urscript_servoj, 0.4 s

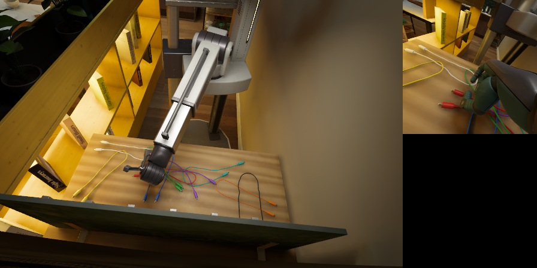R joints 27 76 158 -27 -111 170, 466 -337 53, -11 -32 -94, -98 22 4, 8, tips 17 28 104, 18 67 105, 6 36 87, -9 31 78, -18 32 70. Torso joints 705. Base. Camera 907 -211 899, -57 15 -81, 12 99 9
servoj([0.4748, 1.3269, 0.158, -0.4682, -1.9318, 2.9680])
rq_move(233)
set_thumb([0.017, 0.028, 0.104])
set_index([0.018, 0.067, 0.105])
set_middle([0.006, 0.036, 0.087])
set_ring([-0.009, 0.031, 0.078])
set_little([-0.018, 0.032, 0.070])
set_torso([0.705])
set_base([0.000, 0.000, 0.0000])

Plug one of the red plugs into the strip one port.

servoj([0.4584, 1.3148, 0.147, -0.5112, -1.8841, 2.9508])
set_thumb([0.018, 0.028, 0.104])
set_index([0.017, 0.067, 0.105])
set_middle([0.006, 0.037, 0.087])
set_ring([-0.009, 0.031, 0.077])
set_little([-0.018, 0.032, 0.071])
